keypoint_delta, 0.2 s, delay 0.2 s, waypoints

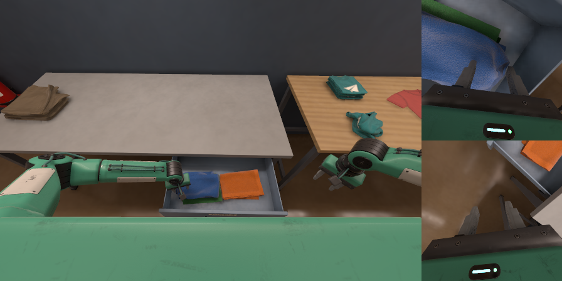R 439 591 225, 0 100 -1, -71 1 70, 50. L -156 815 275, 0 100 0, -97 0 -25, 58. Base. Head 0 54. Camera 1541, 0 81 58, 100 0 0

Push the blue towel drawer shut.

R499500500 L493453501503501497502500499 B500499500
